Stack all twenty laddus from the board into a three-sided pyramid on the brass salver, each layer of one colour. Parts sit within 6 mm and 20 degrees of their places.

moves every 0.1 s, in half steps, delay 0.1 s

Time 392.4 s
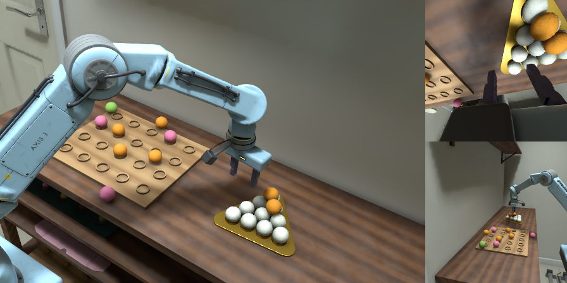C535 R528664444500600500578500438048e456582416

R416506556500518500500
R417506555500518500500
R417508555501516501500
R417510555501516501500
R417512555499516501500
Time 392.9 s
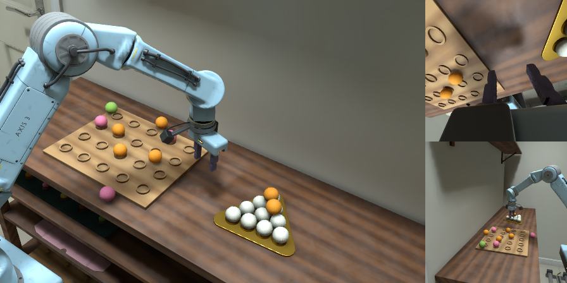C535 R503666460500600500566500424048e442576423

R417512555499514501500
R418514552500512500500
R419514551500510500500
R429514547
R441512539501502501500
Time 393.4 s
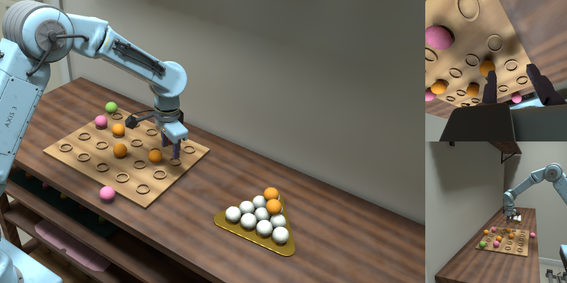C535 R481669475500600500556500417048e429574429

R457508527501502501500
R471506518
R485504510
hold
hold
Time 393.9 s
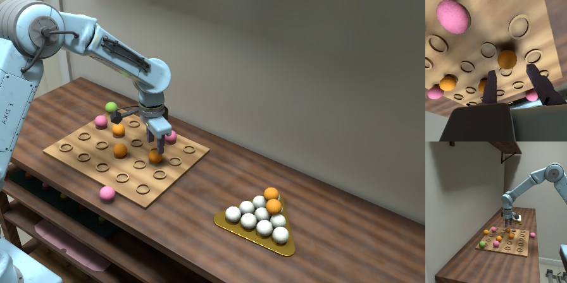C535 R472671480500600500555500417048e424574432

R500520500
R500538500
R501540499
R500530497
R500522497
